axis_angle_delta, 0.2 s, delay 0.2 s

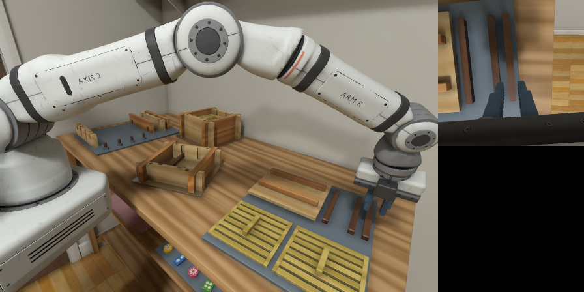R 342 -715 86, 29 -8 -95, -28 -96 0, 20. Base. Camera -182 -507 413, 87 31 -39, 35 -94 2

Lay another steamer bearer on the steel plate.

position: 4.4 -1.2 -3.2; rotation: 0.06 0.91 0.41 0.1
